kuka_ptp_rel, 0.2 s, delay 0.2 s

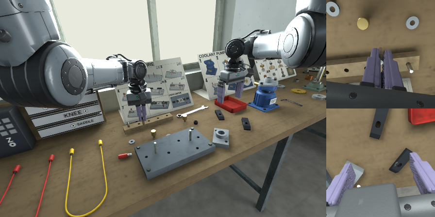R joints -19 -10 35 110 -66 -86 31, 248 -333 126, 0 0 -100, 0 -100 0, 94. L joints 2 4 -30 84 -35 -82 48, 355 49 87, 0 0 -100, 31 95 0, 9. Torso joints 682. Base. Camera -207 185 414, 82 -34 -46, -42 -90 -7

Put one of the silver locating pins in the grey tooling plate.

L: PTP_REL {A1 -3.05, A2 3.23, A3 -5.09, A4 4.52, A5 1.35, A6 0.19, A7 1.64}
L: GRIP(0.3)
